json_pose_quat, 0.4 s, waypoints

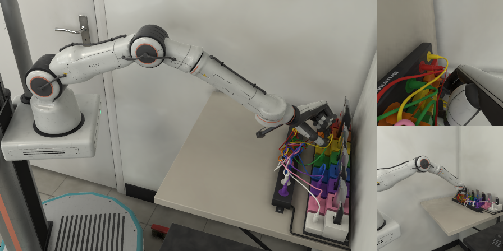R 985 -117 67, 73 -35 -58, 48 87 8, 0, tips 24 51 155, 26 78 157, 9 64 89, -14 62 79, -31 60 72. Base. Camera 392 -1119 919, 8 79 -61, 100 -9 2
{"arm": {"position": [0.985, -0.117, 0.067], "rotation": [0.449, 0.238, 0.858, -0.080], "gripper": 0.000, "thumb": [0.024, 0.051, 0.155], "index": [0.026, 0.078, 0.157], "middle": [0.009, 0.064, 0.089], "ring": [-0.014, 0.062, 0.079], "little": [-0.031, 0.060, 0.072]}, "base": [0.000, 0.000, 0.000]}

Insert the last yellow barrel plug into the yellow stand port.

{"arm": {"position": [0.985, -0.117, 0.052], "rotation": [0.449, 0.232, 0.859, -0.082], "thumb": [0.025, 0.059, 0.152], "index": [0.027, 0.070, 0.153], "ring": [-0.015, 0.062, 0.078]}}
